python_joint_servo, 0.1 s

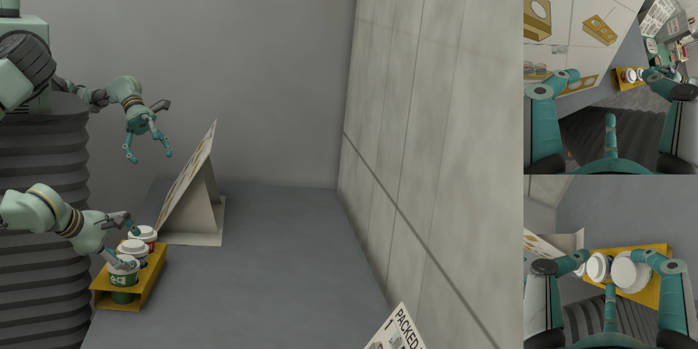R joints -50 13 47 130 -115 69 -75, 214 -382 119, 76 30 -58, -54 -22 -82, 67, tips 0 -42 146, 36 20 146, -36 20 146. L joints 38 44 -51 129 -124 66 -41, 385 23 228, 13 -81 -57, -4 -58 81, 98, tips 0 57 147, 49 -28 147, -49 -28 147. Torso joints 470. Base. Camera -74 -1619 683, 42 86 -29, 91 -42 6
right.servo_j([-0.864, 0.234, 0.828, 2.268, -2.001, 1.211, -1.314])
right.gripper.move(0.067)
right.move_thumb(0.000, -0.042, 0.146)
right.move_index(0.036, 0.020, 0.146)
right.move_middle(-0.036, 0.020, 0.146)
left.servo_j([0.667, 0.761, -0.893, 2.255, -2.167, 1.143, -0.711])
left.gripper.move(0.098)
left.move_thumb(0.000, 0.057, 0.147)
left.move_index(0.049, -0.028, 0.147)
left.move_middle(-0.049, -0.028, 0.147)
torso.move(0.470)
base.move(0.000, 0.000, 0.000)

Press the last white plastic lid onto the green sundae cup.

right.servo_j([-0.906, 0.251, 0.899, 2.320, -1.960, 1.236, -1.280])
right.gripper.move(0.076)
right.move_thumb(0.000, -0.046, 0.146)
right.move_index(0.040, 0.023, 0.147)
right.move_middle(-0.040, 0.023, 0.147)
left.move_index(0.050, -0.029, 0.147)
